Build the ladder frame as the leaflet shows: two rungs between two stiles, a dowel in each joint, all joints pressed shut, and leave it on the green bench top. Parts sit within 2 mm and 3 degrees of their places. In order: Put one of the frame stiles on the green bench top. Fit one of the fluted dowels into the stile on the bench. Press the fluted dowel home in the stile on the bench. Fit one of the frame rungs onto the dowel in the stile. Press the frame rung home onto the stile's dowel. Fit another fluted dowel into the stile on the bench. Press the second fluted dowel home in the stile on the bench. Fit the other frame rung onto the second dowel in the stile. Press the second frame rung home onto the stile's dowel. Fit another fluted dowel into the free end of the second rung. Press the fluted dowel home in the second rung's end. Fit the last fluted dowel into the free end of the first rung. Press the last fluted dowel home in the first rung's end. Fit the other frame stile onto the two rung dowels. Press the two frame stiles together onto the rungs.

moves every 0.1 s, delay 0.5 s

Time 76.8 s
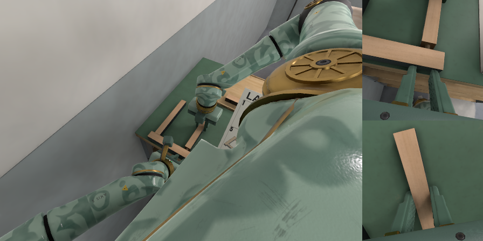C555 R521648346499600500585500447022e576544346 L499647313535576555584500446020e430581237 E448554

hold
R499500497
R500500499
R501500501
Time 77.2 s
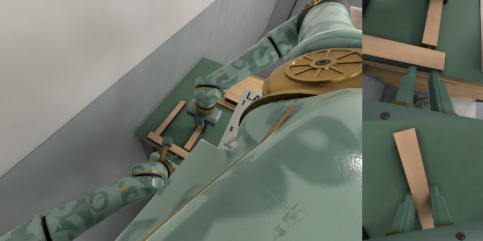C555 R520648344500600500585500447022e575545346 L499647312534576555584501446020e429581237 E448554

R501501502499499500510
R501501502
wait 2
R501499500
R505499506499500501500
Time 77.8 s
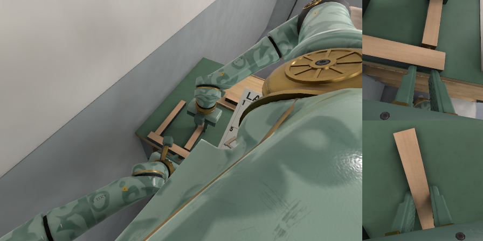C555 R521648345500600500585500447025e575545346 L499647313535576555584501446020e430581237 E448554

R509499514497500502500
R516500524494501503500
R520500530492500504500
R522499534492500505500
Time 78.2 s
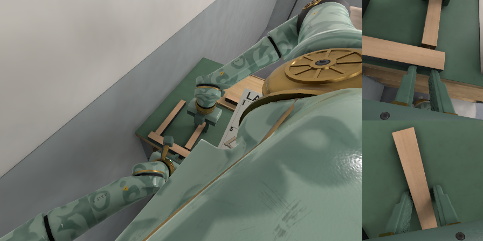C555 R521648345500600499585500448032e575545346 L500647313535575556584501446020e430582237 E448554

R521498533492500505500
R517498527494500505500
R511499519496500504500
R506499511
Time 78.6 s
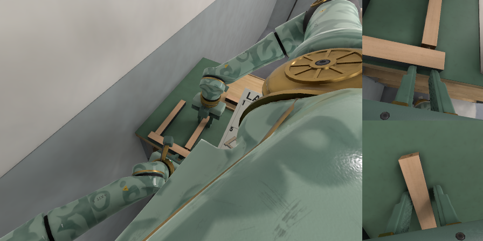C555 R527648354496600492585499447032e579542344 L500647313535575556584501446020e430582237 E448554

hold
hold
R500500499500500500468
hold
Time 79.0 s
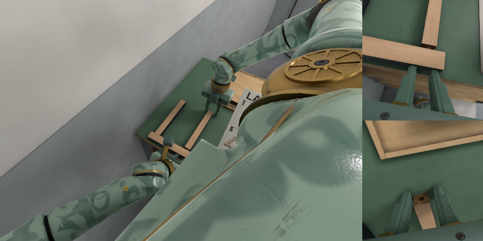C555 R533648365489598483585500447032e580542344 L499647313535575556584501446020e430582237 E448554

hold
hold
hold
R499500498
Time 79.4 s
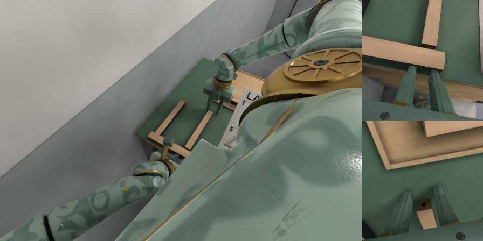C555 R534647367488598482585501447024e580542344 L500647313535575556584501446020e430582237 E448554

R498500496
R497499493
R495499491
R493499489
R492500487
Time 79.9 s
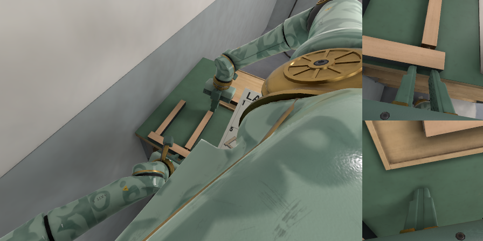C555 R534648366488598482585501447000e579542344 L500647313535575556584501446020e430582237 E448554

R490500485
R490500484
R490500484
R491500485
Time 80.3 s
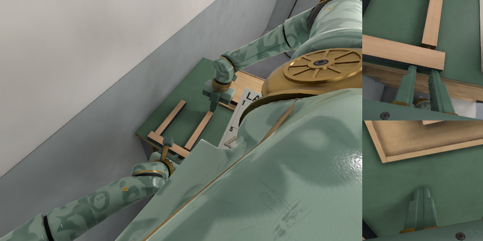C555 R533647364489598483585501447000e580542344 L499647313535576556584501446020e430582237 E448554

hold
hold
hold
R494501492
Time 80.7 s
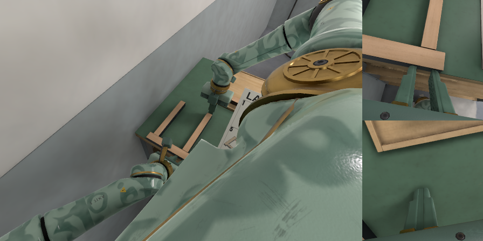C555 R531647362490598485585501447000e580541343 L498647311534576555584501446020e428581237 E448554

R497500497
R502495503
R508489508497500501500
R516482509500503499500
R526478508503507498500 L501499500
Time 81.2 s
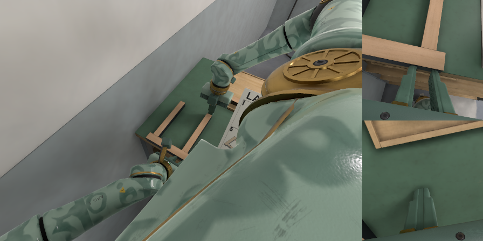C555 R531647361490598485585501447000e580541343 L498647311534577555584501446020e428581237 E448554

R537482502506513496500
R545488497508519493524
R547492495509522491500
R545494495509524490500
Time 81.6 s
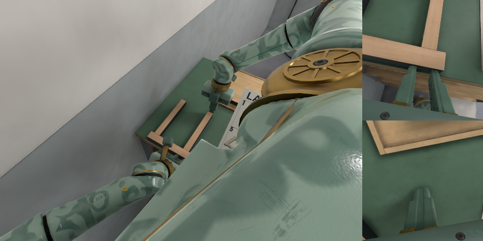C555 R533645364489598483585500447000e583539342 L500647313535576555584501446020e430581237 E448554

R542495496509525488500
R539496496508525487500e510493488
R536496496507524486500
R533496495505524486500
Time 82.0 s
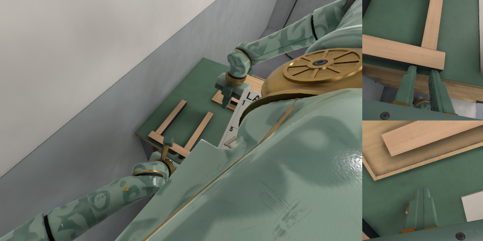C555 R547638365493599492574500433006e591533336 L500647313535575556584501446020e430581237 E448554

R532495495504525485500
R530495494503525485500
R528496494502525485500
R528496493500525485500
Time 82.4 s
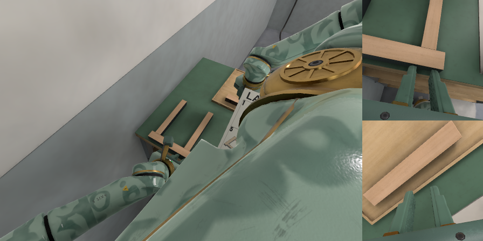C555 R567636363512599506542500409024e597527328 L500647313535575556584501446020e430582237 E448554

R527496493499525484500
R525495493497524485500
R523495492496524485500
R522495492495525486500
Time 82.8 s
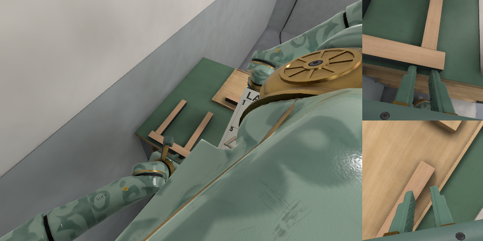C555 R580634361534594503508500400024e596527329 L500647313535575556584501446020e430581237 E448554

R521495492494525486500
R520495492492524487500
R519495491491524488500
R518494491490524488500
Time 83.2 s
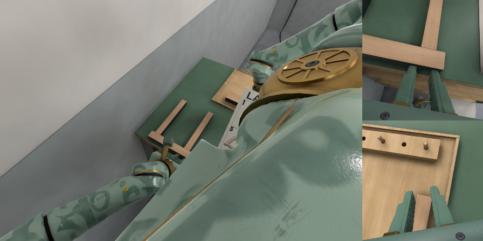C555 R590633358550586488476500403024e594529332 L500647313535575556584501446020e430581237 E448554

R517495491490524489500
R515497491490523491500
R512502492491518493500
R510508492493513495500
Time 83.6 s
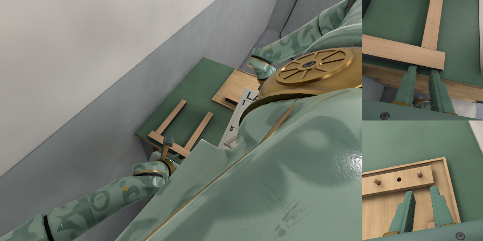C555 R600630354556571457440500420024e588535338 L500647313535575556584501446020e430581237 E448554

R507511493
R504510494499502499500
R502506496
hold
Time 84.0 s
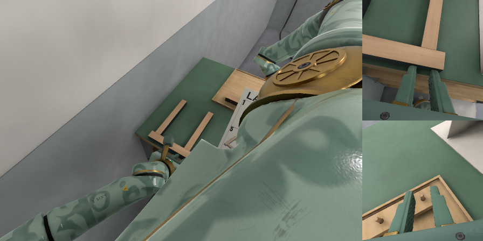C555 R606629351546555430416500445024e581545343 L500647313535575556584501446020e430581237 E448554

hold
hold
R500501501
R500503501
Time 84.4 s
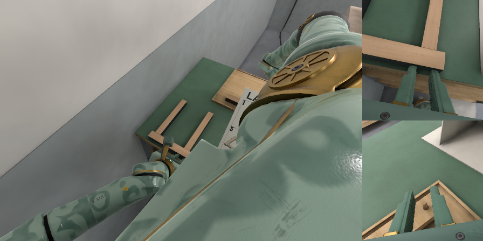C555 R609633348541550423412500453024e577551343 L500647313535575556584501446020e430581237 E448554

R501506501
R501508501
R501509500
R501508500
R500507500
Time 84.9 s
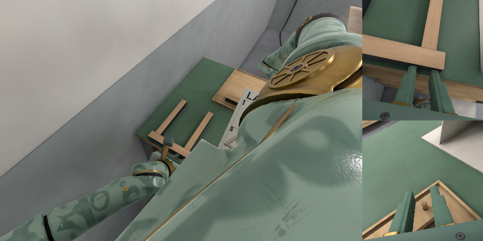C555 R609634348541550424412500453024e577552344 L500647313535575556584501446020e430581237 E448554

R500504500
R500502500
R500500500500500500476
hold
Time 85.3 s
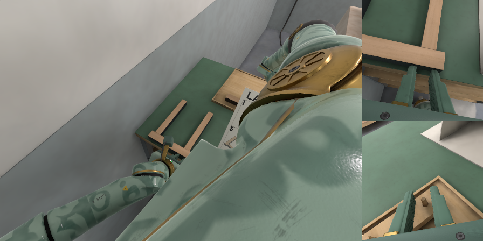C555 R609637349541550423412500453024e575556344 L500647313535575556584501446020e430581237 E448554

hold
hold
hold
R500496500
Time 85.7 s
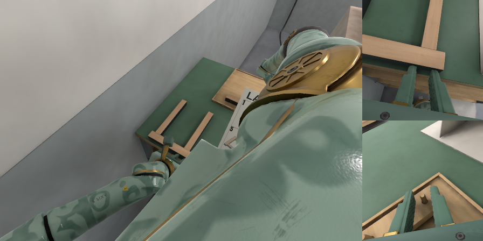C555 R609639349541550424412500453024e573559343 L500647313535575556584501446020e430581237 E448554

R500491500
R499483500500500501500
R498477500501498501500
R493478502504494503500
R488484505507488505500
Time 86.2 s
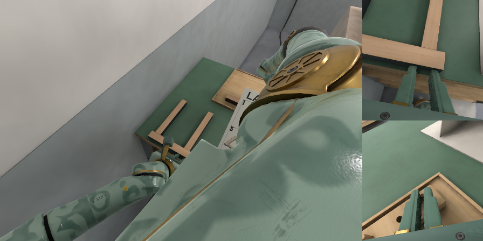C555 R609639349541550424412500453006e574558344 L500647313535575556584501446020e430581237 E448554

R483493509510483508500
R478500512512480510500
R475504513512478512500
R474504513512477514500
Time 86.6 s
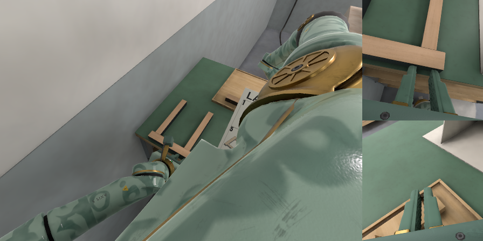C555 R608631349543553427414500449006e580547343 L500647313535575556584501446020e430581237 E448554

R474504512511478515500e516487487
R473503512509478515500
R473504512507477516500
R473504512506477516500
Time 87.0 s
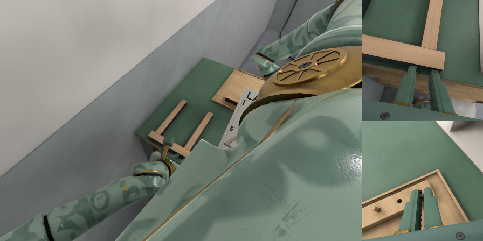C555 R599630354553569450432499427006e587536338 L500647313535575556584501446020e430581237 E448554

R471503511505478517500
R471502511504478517500
R471502510503477518500
R471502509501477518500
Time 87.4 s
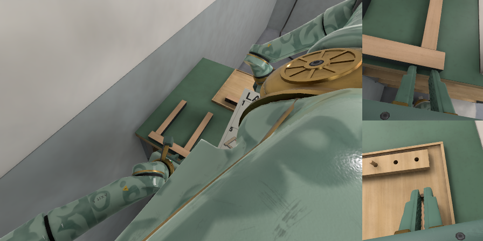C555 R590632359549584475456499410006e592532335 L499647313535575556584501446020e430582237 E448554

R471502508500477518500
R470501508498477518500
R471501508496478518500
R471501507495478517500e499508502
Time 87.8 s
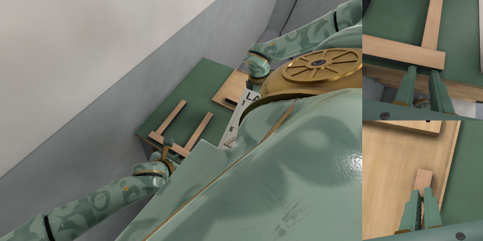C555 R578633364532595495488498401006e595529331 L500647313535575556584501446020e430582237 E448554

R471501506494477516500
R472501505493477516500
R473501504491478515500
R472500504490477514500
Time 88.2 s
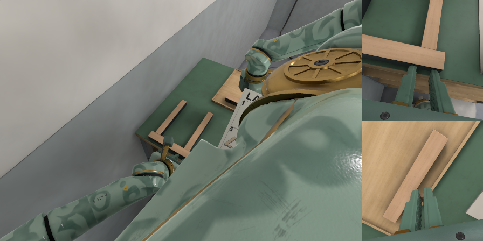C555 R564634368504600499526498403006e597529329 L499647313535575556584501446020e430582237 E448554

R472499504488477513500
R473499503488477513500
R476501500489480510500
R479502496491484508500
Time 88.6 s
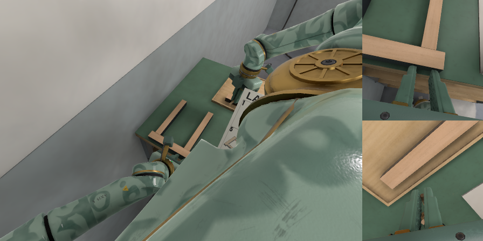C555 R552634370483598487556498417006e593533333 L500647313535575556584501446020e430582237 E448554

R484503493494490505500
R491503493497495502500
hold
R499500498
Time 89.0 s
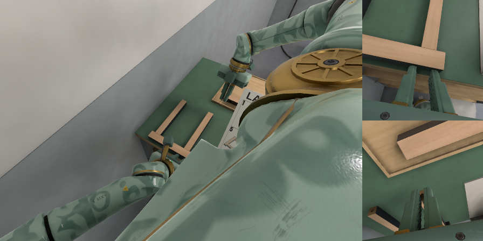C555 R541634371474590464579498439006e583539342 L500647313535575556584501446020e430582237 E448554

hold
hold
R500504500
R500511500
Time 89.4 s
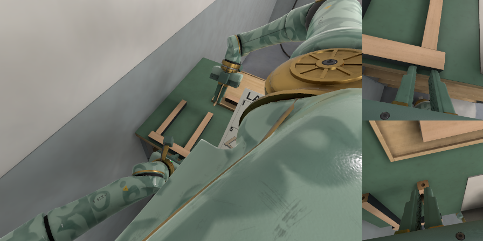C555 R536635369474586456585499447006e578542345 L500647313535575556584501446020e430582237 E448554

R500518499
R499522499
R499521498501500500500
R498516497
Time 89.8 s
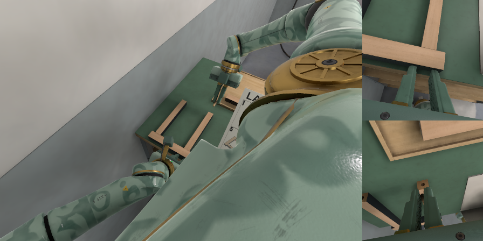C555 R536636369474586456585499447006e578542345 L500647313535575556584501446020e430582237 E448554

R498509496
R497505495
R496501494
R496500493
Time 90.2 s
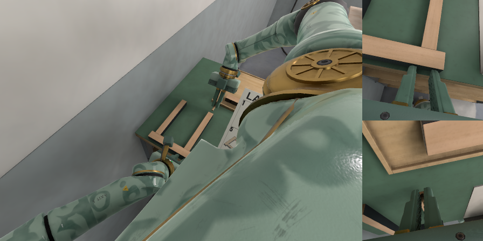C555 R536644368474586456585499447006e573546347 L500647313535575556584501446020e430582237 E448554

R495499492
R494500491
R494500491
R495500492
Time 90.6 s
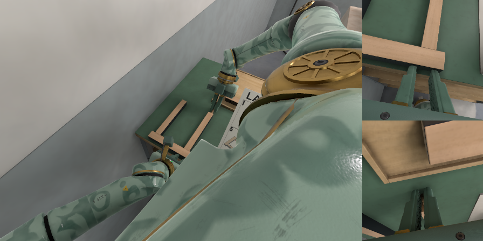C555 R535647367474586457585499447006e573547347 L500647313535575556584501446020e430582237 E448554

hold
hold
R498501497
R499500499
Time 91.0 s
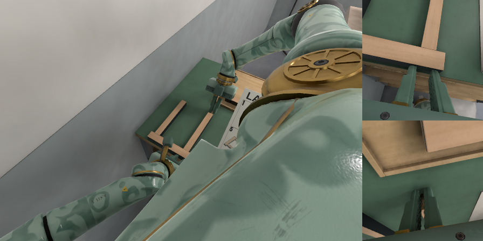C555 R533647365474587458585499447006e574546346 L499647312534576555584501446020e429581237 E448554

R501500501
R502500502499500501510
R501500501499500501508
hold
R500500500
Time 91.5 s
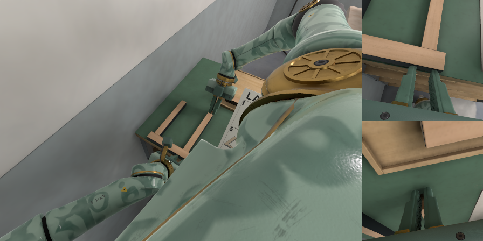C555 R533647365474587458585499447006e574546347 L499647312534576555584501446020e429581237 E448554

R501500501
R503500504
R504500506
R505500508
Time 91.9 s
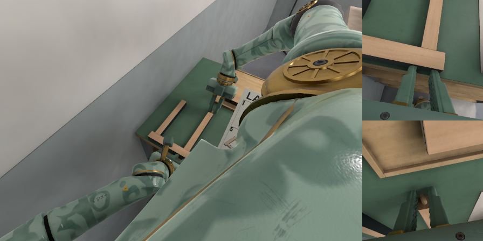C555 R534647365473586457585499447014e573547347 L499647313535575556584501446020e430581237 E448554

R505500508
R504499505
hold
hold
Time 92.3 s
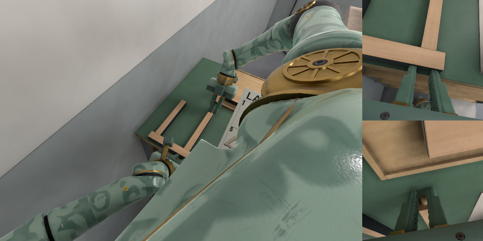C555 R534647367473586456585499447014e573547347 L500647313535575556584501446020e430582237 E448554

R500500500501500500486
hold
R500500500500500500500
hold
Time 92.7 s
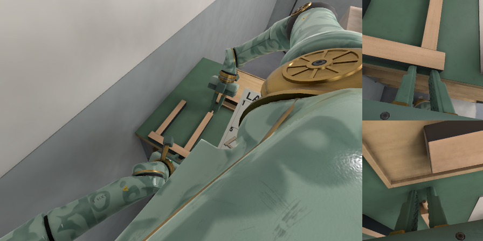C555 R536647369473586456585499447014e572548347 L500647313535575556584501446020e430582237 E448554

R500499499
R499499498
R498499496
R496500493
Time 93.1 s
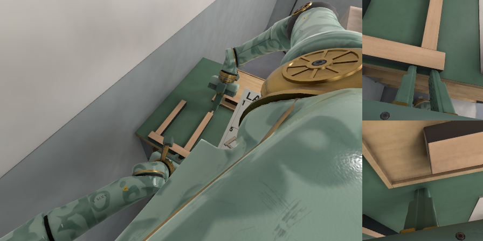C555 R536647369473586457585500447000e572548347 L500647313535575556584501446020e430582237 E448554

R495500491
R493499489
R491499486
R489500484
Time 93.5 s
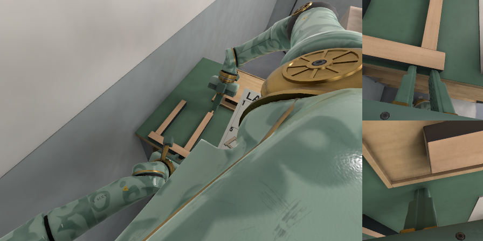C555 R536647369473586457585500447000e572548347 L500647313535575556584501446020e430582237 E448554

R488500483
R489500484
R490500485
R490500487
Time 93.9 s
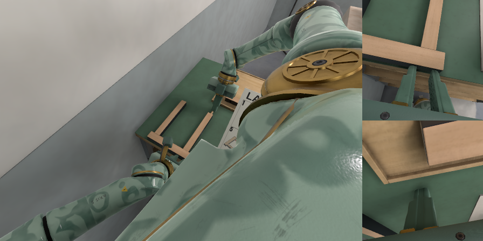C555 R535647367474587458584500447000e574546346 L499647312534576555584501446020e429581237 E448554

hold
hold
hold
R493500491
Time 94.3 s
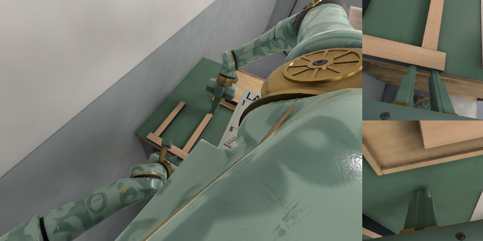C555 R533647364475588460584500446000e575545346 L498647311534577555584501446020e428581237 E448554

R496500496
R501496503
R506491508497500501500
R512484511501503499500
R518480511505506497500
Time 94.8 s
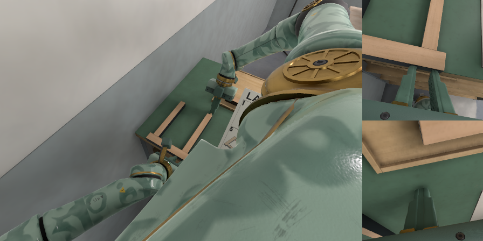C555 R533647364475588460584500446000e575545346 L498647311534577554584501446020e428581237 E448554

R524483509509511494500
R530490506512516490500
R534495505513519488500
R536496504514520486500e527485479
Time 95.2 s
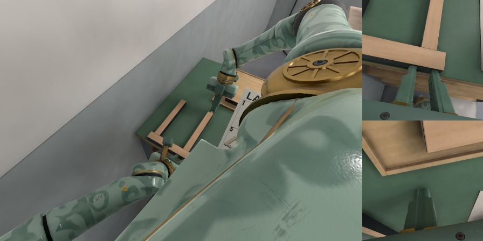C555 R535645367474587458584499446000e576545345 L500647313535576555584501446020e430581237 E448554

R536496503513520485500e522489481
R536496503512520484524
R538495503511520483500
R539495502510520482500
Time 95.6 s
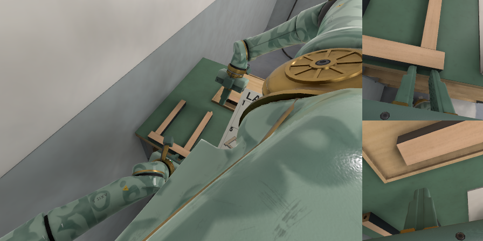C555 R544639371477593472575499434000e584538341 L500647313535575556584501446020e430582237 E448554

R539495502508520481500
R539495501507520480500
R539495500505520480500
R539494499504521480500
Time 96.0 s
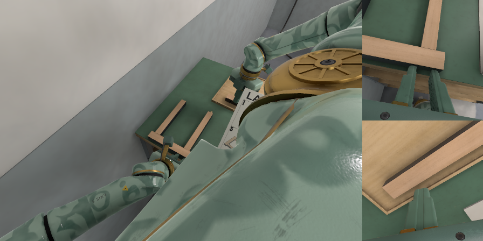C555 R561638372496600497550499414000e595531332 L499647313535575556584501446020e430582237 E448554

R540494498502521479500
R539493497501520479500
R539493496499520479500
R538493496497521479500
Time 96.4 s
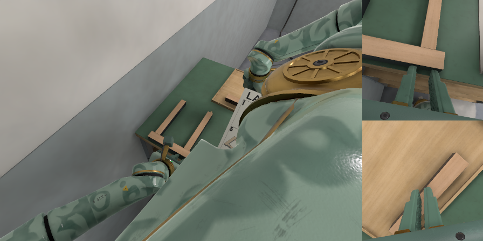C555 R578636373524597506524500403024e595529331 L500647313535575556584501446020e430582237 E448554

R538492495496521479500
R537492495495520479500
R536493494493520480500
R533494494492519482500
